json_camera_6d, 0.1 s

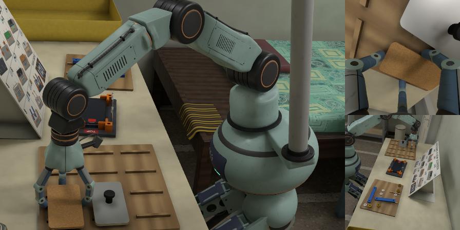R -253 185 1325, -11 88 47, 21 48 -85, 84, tips 0 -48 147, 46 26 147, -43 24 147. Base. Camera 837, 11 -88 -47
{"arm": {"position": [-0.253, 0.185, 1.325], "rotation": [0.971, -0.009, 0.241, 0.215, 0.483, -0.849], "gripper": 0.084, "thumb": [0.000, -0.048, 0.147], "index": [0.046, 0.026, 0.147], "middle": [-0.043, 0.024, 0.147]}, "base": [0.000, 0.000, 0.000]}

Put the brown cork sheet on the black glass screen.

{"arm": {"position": [-0.253, 0.179, 1.323], "rotation": [0.970, -0.006, 0.243, 0.215, 0.486, -0.847], "gripper": 0.069, "thumb": [0.000, -0.044, 0.146], "index": [0.038, 0.022, 0.147], "middle": [-0.037, 0.022, 0.147]}, "base": [0.000, 0.000, 0.000]}
